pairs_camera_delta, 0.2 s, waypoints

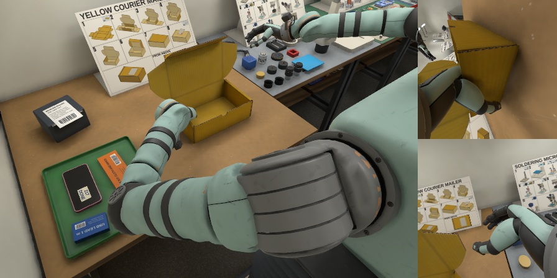R 147 -342 971, -84 46 29, -16 -71 69, 40, tips 12 13 104, 18 65 106, 3 66 105. L -97 -63 915, -48 13 87, -77 40 -49, 29, tips 12 -16 105, 18 -58 105, 3 -58 105. Base. Camera 647, 0 -69 -72

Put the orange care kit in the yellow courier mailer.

R: position x=+0 y=+0 z=+0 rotation rx=+0.1 ry=+0.0 rz=+0.0 grip=-1 thumb thumb_x=+0 thumb_y=+0 thumb_z=+0 index index_x=+0 index_y=+0 index_z=+0 middle middle_x=+0 middle_y=-1 middle_z=+0 | L: position x=+5 y=-13 z=-31 rotation rx=-2.1 ry=+5.6 rz=-1.5 grip=+4 thumb thumb_x=+0 thumb_y=+1 thumb_z=+0 index index_x=+0 index_y=-3 index_z=+0 middle middle_x=+0 middle_y=-3 middle_z=+0 | base forward=+0 left=+0 turn_left=+0.0
